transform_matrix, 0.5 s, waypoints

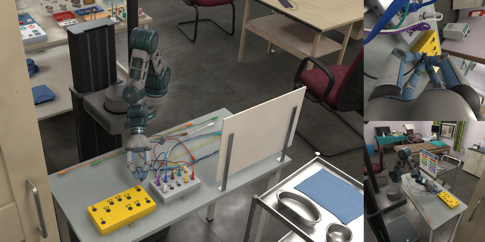R 482 -186 83, 63 -43 -64, -3 -84 54, 16, tips 0 -24 158, 10 0 156, 0 11 158, -9 0 157. Base. Camera 1520 -892 1289, -60 53 -60, 63 77 5
matrix: 0.773 -0.025 0.634 0.482 0.328 -0.840 -0.433 -0.186 0.543 0.543 -0.640 0.083; gripper: 0.016; thumb: 0.000 -0.024 0.158; index: 0.010 0.000 0.156; middle: 0.000 0.011 0.158; ring: -0.009 0.000 0.157
base: 0.000 0.000 0.000

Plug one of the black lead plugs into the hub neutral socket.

matrix: 0.776 0.291 0.559 0.490 0.564 -0.716 -0.410 -0.179 0.281 0.634 -0.721 0.121; gripper: 0.000; thumb: 0.000 -0.002 0.146; index: -0.017 0.000 0.137; middle: 0.000 -0.022 0.135; ring: 0.020 0.000 0.136
